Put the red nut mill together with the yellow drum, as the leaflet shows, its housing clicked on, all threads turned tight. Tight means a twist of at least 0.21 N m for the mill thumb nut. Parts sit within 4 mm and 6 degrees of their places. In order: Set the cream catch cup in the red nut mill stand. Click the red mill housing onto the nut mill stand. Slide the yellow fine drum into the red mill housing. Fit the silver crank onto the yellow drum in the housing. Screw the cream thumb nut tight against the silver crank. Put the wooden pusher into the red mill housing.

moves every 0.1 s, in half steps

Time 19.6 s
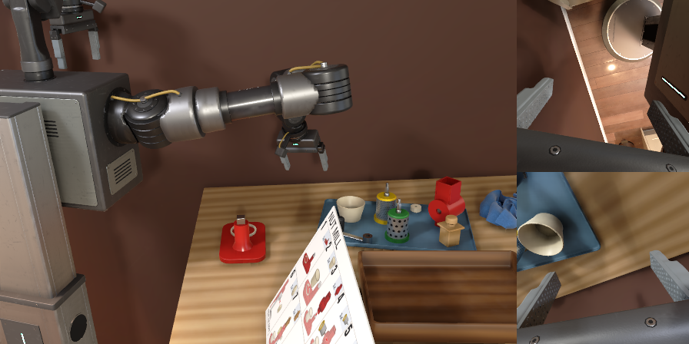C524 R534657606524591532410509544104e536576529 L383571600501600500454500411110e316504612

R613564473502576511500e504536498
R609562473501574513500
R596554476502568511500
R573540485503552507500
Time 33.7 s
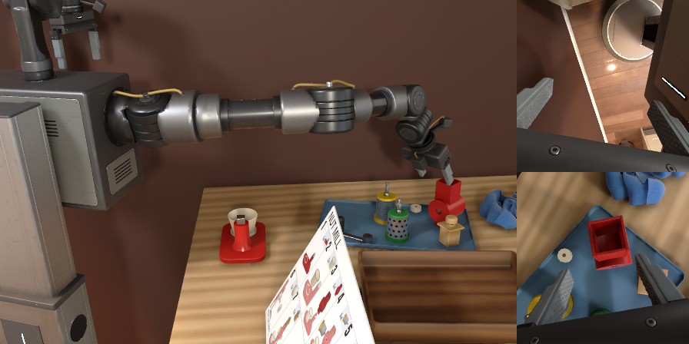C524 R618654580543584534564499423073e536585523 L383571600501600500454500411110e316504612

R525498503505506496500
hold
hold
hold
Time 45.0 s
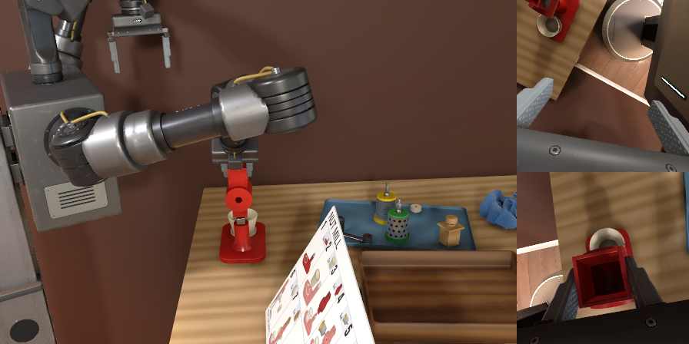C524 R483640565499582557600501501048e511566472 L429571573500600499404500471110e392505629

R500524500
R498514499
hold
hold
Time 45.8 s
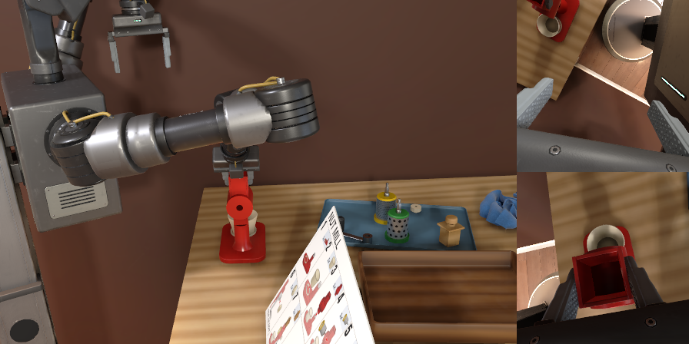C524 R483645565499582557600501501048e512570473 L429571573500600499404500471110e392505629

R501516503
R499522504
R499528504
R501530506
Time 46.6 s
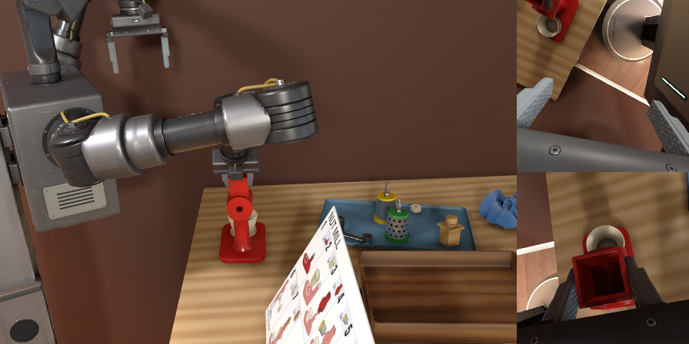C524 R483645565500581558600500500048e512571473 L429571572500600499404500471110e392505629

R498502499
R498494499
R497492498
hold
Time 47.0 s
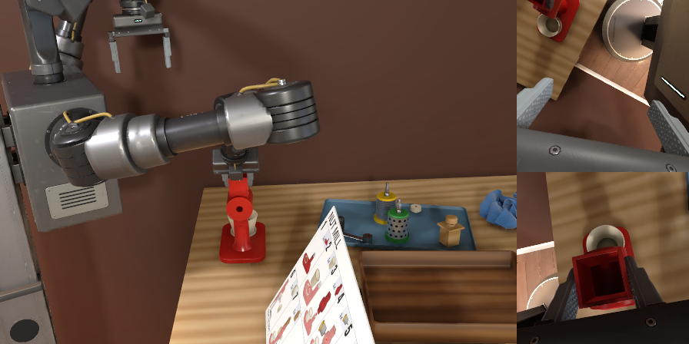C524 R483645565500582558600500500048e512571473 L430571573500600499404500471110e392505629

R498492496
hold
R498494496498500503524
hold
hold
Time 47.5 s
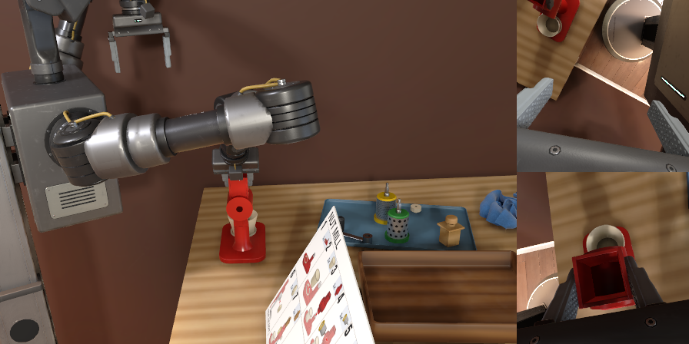C524 R483645565500582558600500500055e512571472 L429571573500600499404500471110e392505629

hold
R498500499497500501500
hold
hold
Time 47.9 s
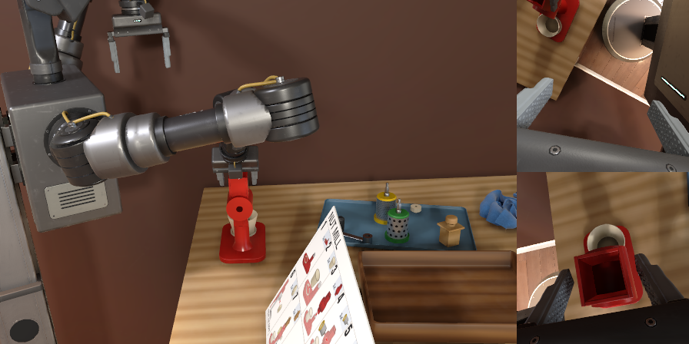C524 R483645564499582557600501500072e512570473 L429571573500600499404500471110e392505629

hold
hold
hold
hold
hold
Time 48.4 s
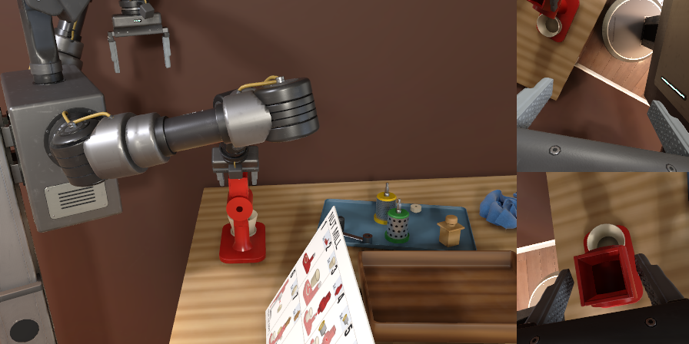C524 R483645564499582557600501500072e512570473 L429571573500600499404500471110e392505629

R500502500
hold
R500500500
hold
hold
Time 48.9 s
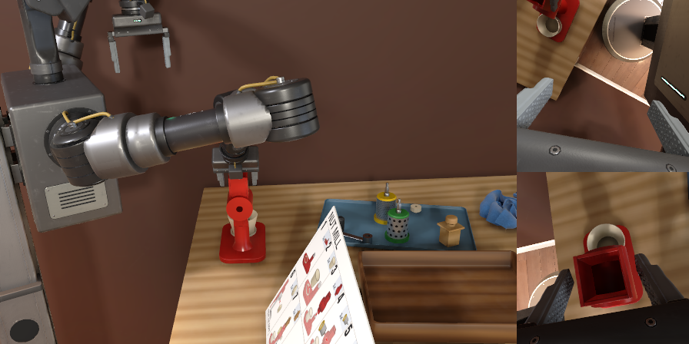C524 R483645564499582557600501500072e512570473 L429571573500600499404500471110e392505629

R500486490
R502468480
R505440472
R510418471e476438450
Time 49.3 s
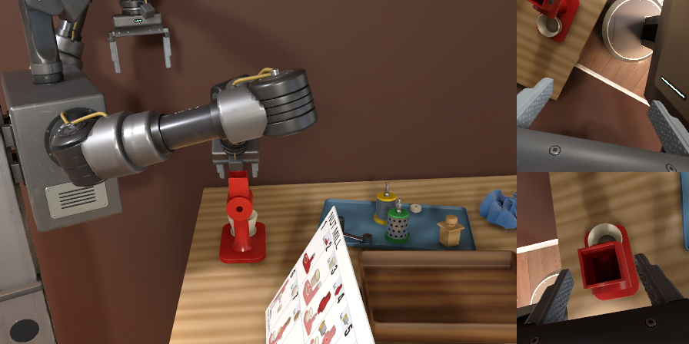C524 R484635560499582557600501500072e510565467 L429571573500600499404500471110e392505629

R522400486500504500500
R540398506499510502500
R571416520499526504500
R598444526501544506500
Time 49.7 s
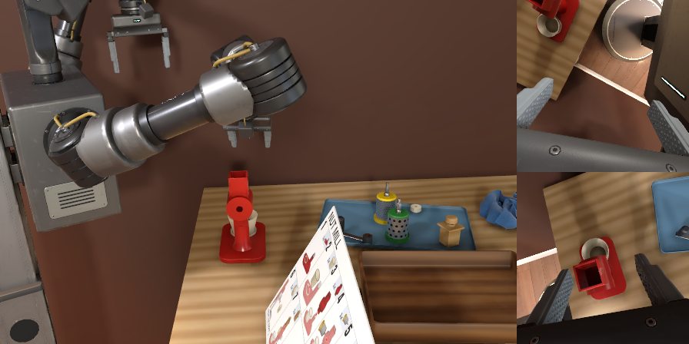C524 R493617560504582557600502491072e505552461 L429571573500600499404500471110e392505629

R614464528501554506500e495474525
R611476525501554506500e496476534
R586484520501542503500
R553490512500526500500
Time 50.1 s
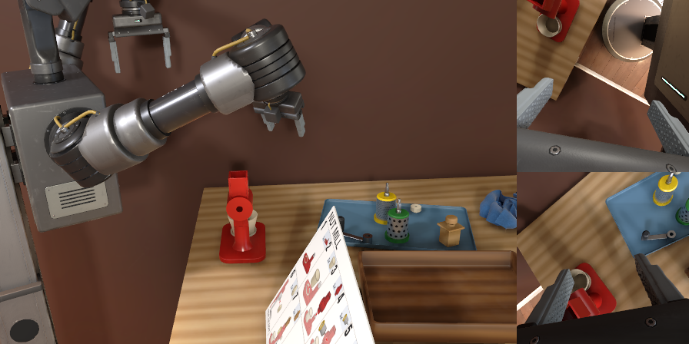C524 R516611566521583552588507454072e504548467 L429571573500600499404500471110e392505629

R525494505501514498500
hold
hold
R500500500500500500500
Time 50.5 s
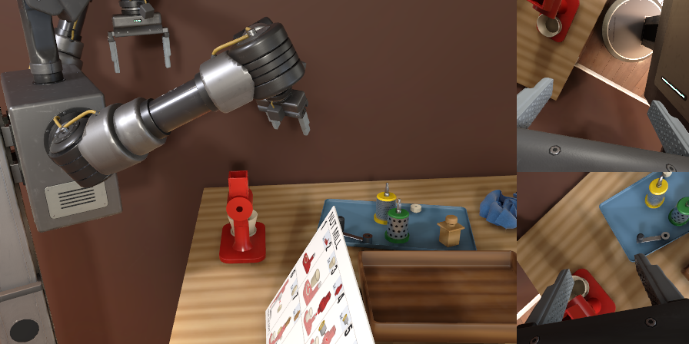C524 R518610566524582552587506450072e504548469 L429571573500600499404500471110e392505629

hold
B500500501
B500500510
B500500526
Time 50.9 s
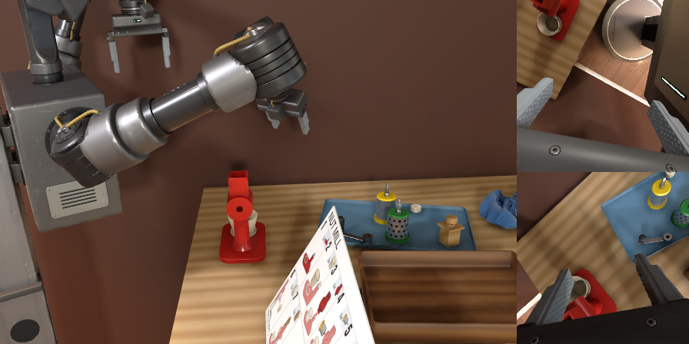C524 R518610569522582552588507452072e505548470 L429571573500600499405500469110e391505629

B500500543
R498500506 L497500505 B500500556
R497500508 B500500562
L497500505 B500500561
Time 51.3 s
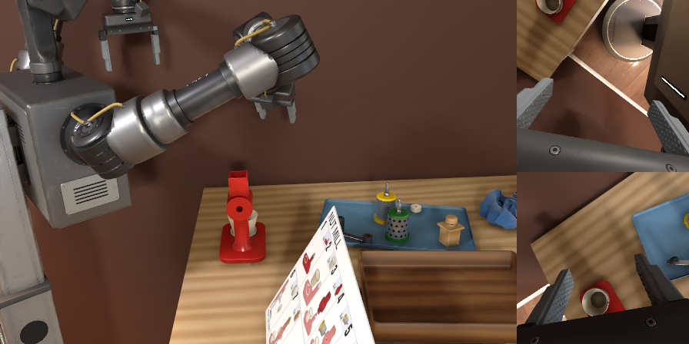C524 R511611590515582555594507465072e512548492 L422571581500600499411500455110e375505630

B500500555
B500500544
B500500528
R502500497 L502500497
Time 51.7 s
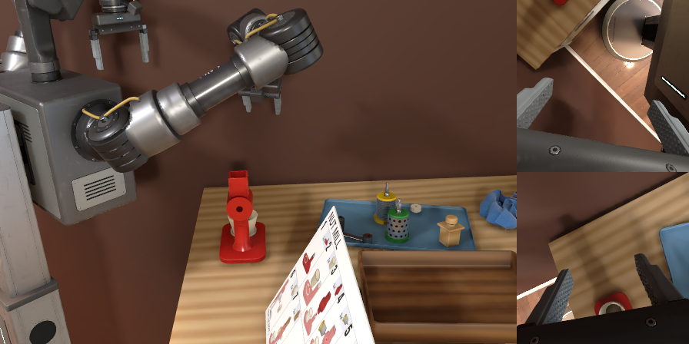C524 R501610608507582556597506479072e516548511 L414571588501600499418500443110e362505630

R503500495
hold
hold
hold
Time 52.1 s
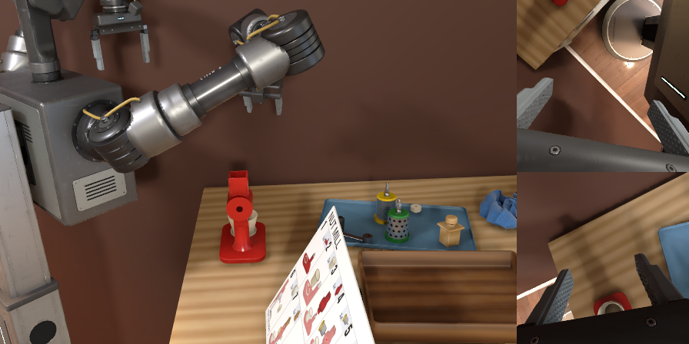C524 R502611607507582557597507478072e517548510 L414571587500600499417500444110e362505630

L499500502
hold
hold
hold
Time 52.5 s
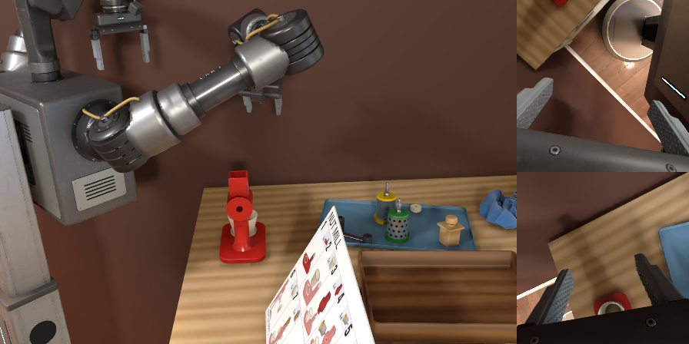C524 R502610607507582556597506478072e517548510 L414571587500600499417500444110e362505630

R513510499500506500508
R528522498501512498500
R552540495502520497500
R574556491502530494500
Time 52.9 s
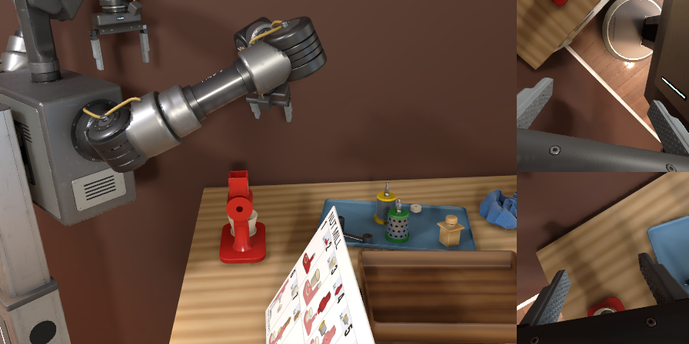C524 R510617606515582556594505467080e518551510 L414571587500600499417500444110e362505630

R590568486502538494500
R597572486505540493500e514540505
R600574486505540493500
R600574486503542492500
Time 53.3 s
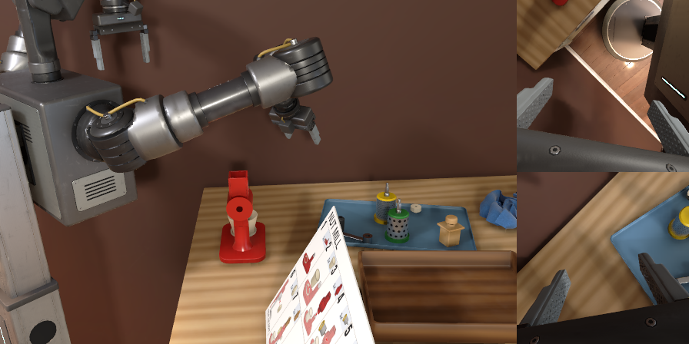C524 R531633603534579550581502441080e521560511 L414571587500600499417500444110e362505630

R595574485503540492500
R598576485503540492500
R599574483503542492500e504546529
R596572484504542491500e501546534
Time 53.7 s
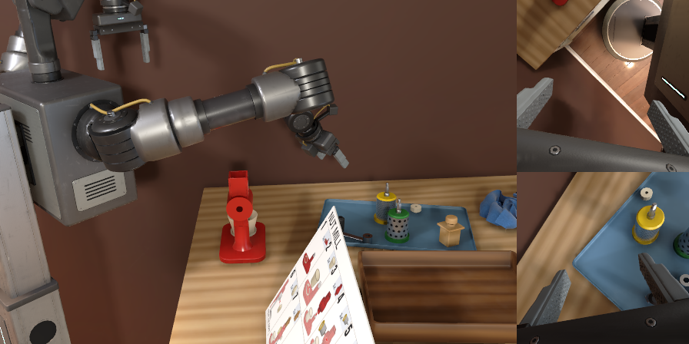C524 R552649600552576538559500419080e523571516 L415571587500600499417500444110e362505630

R595572485504540491500e501558534
R593572484503540492500e499574533
R590570486505540493500e496576538
R581564485505536493500e492574533
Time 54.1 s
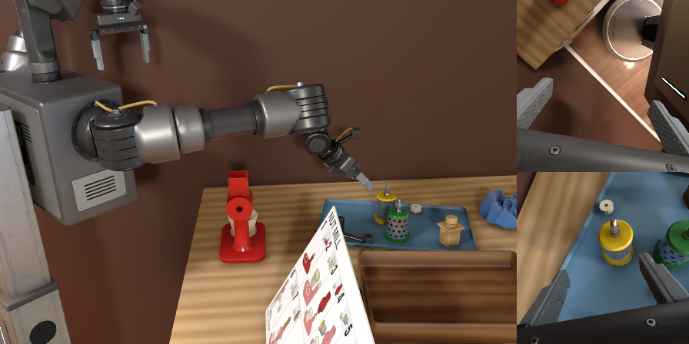C524 R570663597564573524536499407080e523585524 L414571587500600499417500444110e362505630

R558546489503526495500e490560525
R535528492501516496500e495534518
R517510497
hold
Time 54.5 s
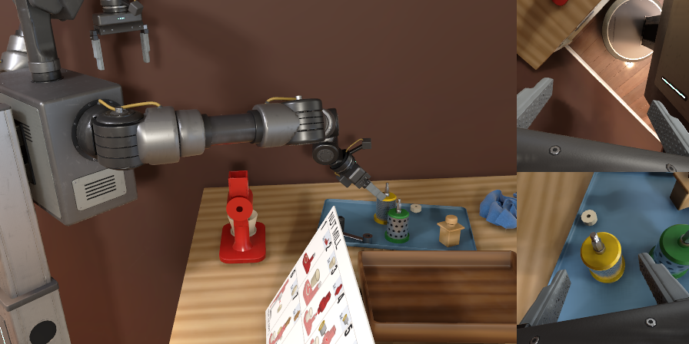C524 R579670595569571516523499403080e521594528 L414571587500600499417500444110e362504630

hold
hold
R514510505
R526522508502500501500
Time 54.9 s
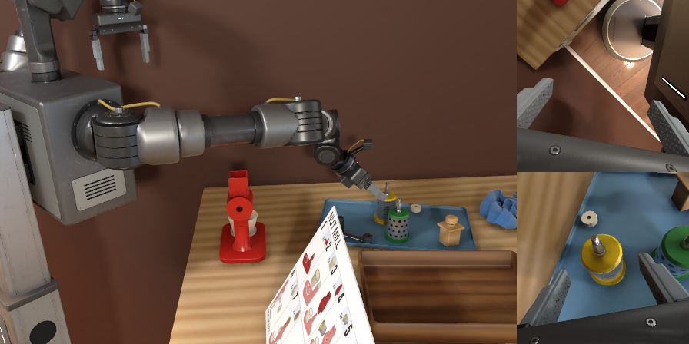C524 R580671595569571516523499403080e521594529 L414571587500600499417500444110e362504630

R534534511
R540538513
R535534509
R525526505
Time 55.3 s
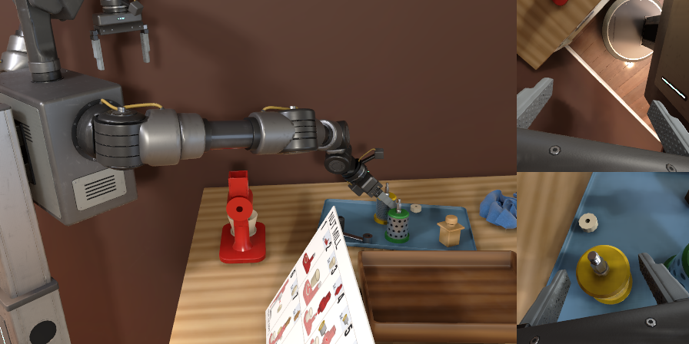C524 R588678597568571516523500403080e518601534 L414571587500600499417500444110e362504630

R512512504
R503504502
hold
R500498500500500500460
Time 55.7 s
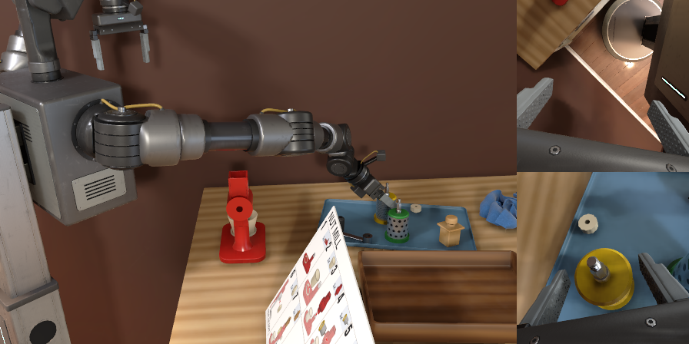C524 R590680598568571516523500403080e517603536 L414571587500600499417500444110e362504630

R500498500500500500460
R500500500500500500460
R500500500500500500460
R498500499500500500490
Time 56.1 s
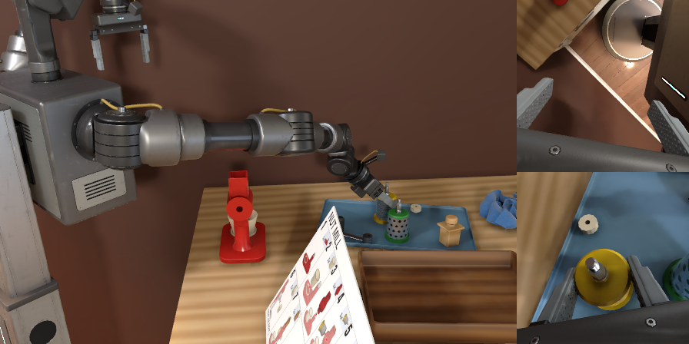C524 R590680598568571516523500403055e517603536 L414571587500600499417500444110e362504630

R498500499500500500490
R500500500500500500490
hold
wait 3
R500480500 L517498500496498499480
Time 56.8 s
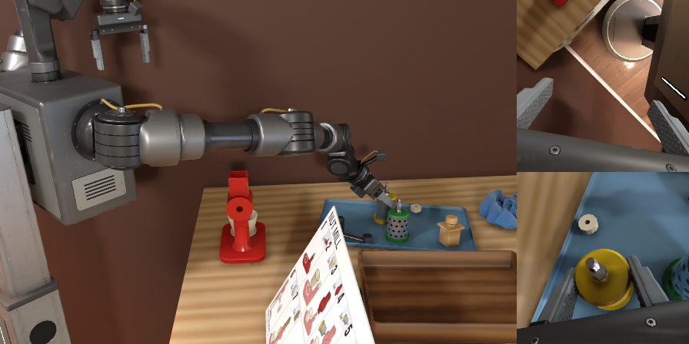C524 R590680598568571516523500403055e517603536 L415571587500600499418500443110e362504630

R497456501502498501500 L540496498489496498500
R485428504511490502500e528442449 L574494495480494494500
R464408507518480505500e537428414 L604492494474492489500e554528520
R442398511529466510500e539432379 L622492496470490487500e559536516
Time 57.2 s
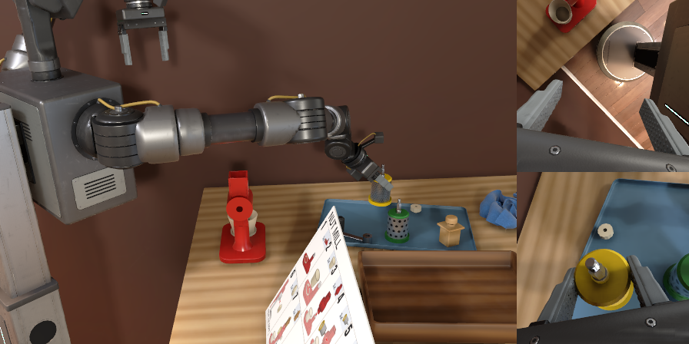C524 R584663599564570531533510406055e522592525 L433569587506598483420494440090e371508633

R425392514540456513500e533446360 L625492501470490487500
R418386514541452514500 L627492510471488485500
R412384515544450513500 L629498521473486484500
R411384516544450513500 L627504534475484480500
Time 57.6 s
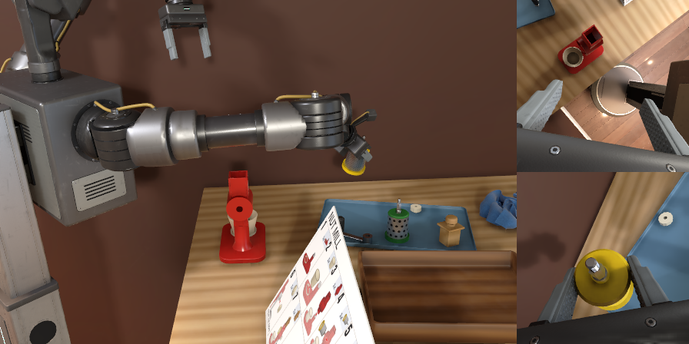C524 R566639602540559570560541431055e527584497 L460568589518592464425489434090e384517636

R412386515543450512500e495494412 L621508542478484480500
R409380513544450513500 L619516550481482478500
R408378510544450513500 L613526554484482477500
R411380506544450513500 L607536556488484479500
